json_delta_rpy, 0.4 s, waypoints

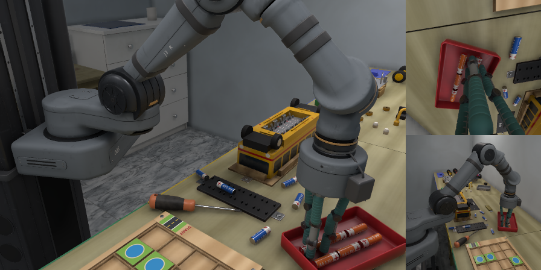R 586 -154 23, -1 1 -100, -100 -8 1, 21. Base. Camera 467 -644 461, -16 89 -42, 98 17 0

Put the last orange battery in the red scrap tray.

{"arm": {"position": {"x": 0.0, "y": 0.1, "z": -2.9}, "grip": 0.28}}
